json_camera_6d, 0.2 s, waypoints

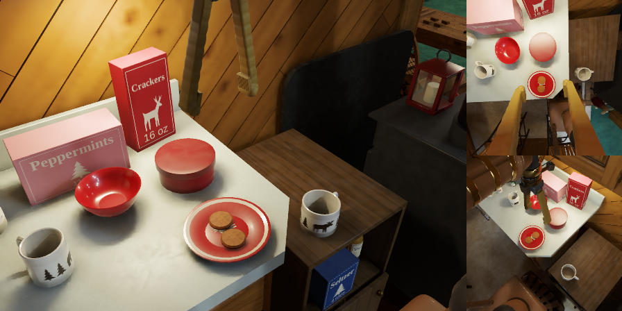R -23 -109 730, -2 83 56, 78 -34 53, 110. Camera 1536, -1 -80 -59
{"arm": {"position": [-0.023, -0.109, 0.730], "rotation": [-0.628, -0.447, 0.637, 0.778, -0.335, 0.531], "gripper": 0.110}}

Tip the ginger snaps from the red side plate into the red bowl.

{"arm": {"position": [-0.011, -0.066, 0.760], "rotation": [-0.655, -0.441, 0.614, 0.754, -0.319, 0.574], "gripper": 0.070}}
